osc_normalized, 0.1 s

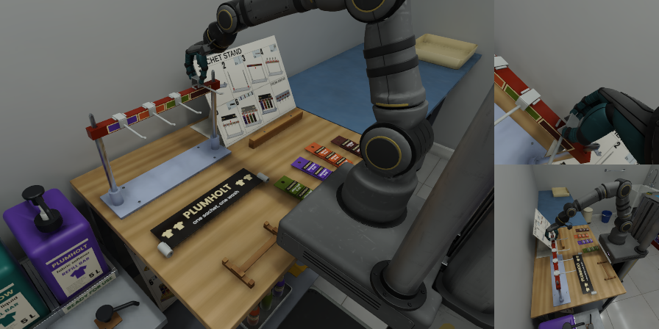R 593 35 278, 10 3 -99, 99 1 10, 23, tips 13 19 105, 17 55 106, 3 55 106. Base. Camera -43 551 628, 50 -59 -63, -74 -67 4

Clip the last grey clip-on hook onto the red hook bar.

[-0.001, 0.001, -0.023, 0.000, 0.000, 0.000, 0.79, 0.000, 0.000, 0.000, 0.000, 0.000, 0.000, 0.000, 0.000, 0.000, 0.000, 0.000, 0.000]
